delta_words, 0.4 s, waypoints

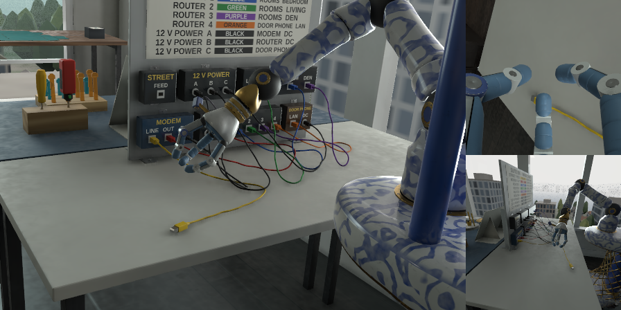R -81 398 1123, -68 68 -28, 62 73 29, 29, tips 0 -22 146, 20 11 146, -20 12 147. Base. Camera 1315, 2 32 95, 100 -7 0

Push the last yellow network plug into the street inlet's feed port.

R right 5 down 40 near 70 tipaway 1 ccw 23 tipright 1 open 1t500500499i500500500 B500500500
